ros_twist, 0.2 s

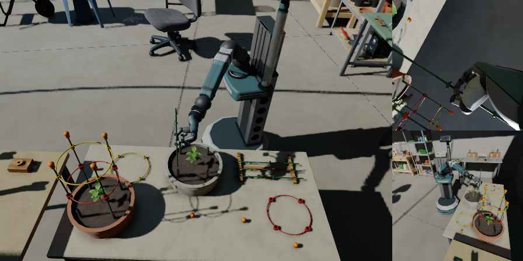R 575 663 1001, 94 28 -22, -29 96 -1, 0, tips 18 37 106, 19 52 108, 7 45 63. Base. Camera 664 1487 1911, -15 -69 -71, -98 20 2

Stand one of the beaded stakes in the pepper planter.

twist: {linear: {x: -0.002, y: 0.002, z: -0.024}, angular: {x: 0.00, y: 0.00, z: 0.00}}
gripper: {position: 0.000}
thumb: {thumb_x: 0.000, thumb_y: 0.000, thumb_z: 0.000}
index: {index_x: 0.000, index_y: 0.000, index_z: 0.000}
middle: {middle_x: 0.000, middle_y: 0.000, middle_z: 0.000}
cmd_vel: {linear: {x: 0.000, y: 0.000}, angular: {z: 0.00}}
